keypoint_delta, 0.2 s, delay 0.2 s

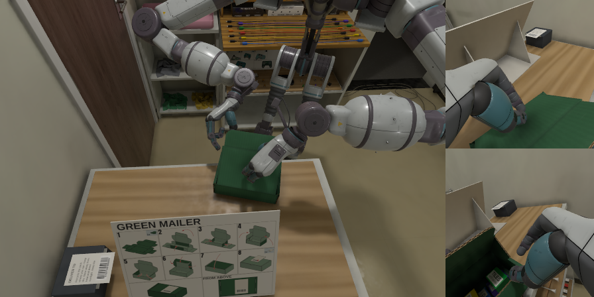R 7 708 562, 13 62 -77, -96 -12 -25, 11, tips 22 35 153, 23 81 154, 9 54 93. L 85 677 434, -35 91 22, 52 -1 85, 0, tips 21 -49 152, 25 -66 155, 9 -54 85. Base. Camera 818, 1 79 61, 100 -1 0

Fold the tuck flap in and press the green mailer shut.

R456482516509512515521510510t500504500i500498500m500500500 L503514506t501493498i501507498m500500500 B500500500
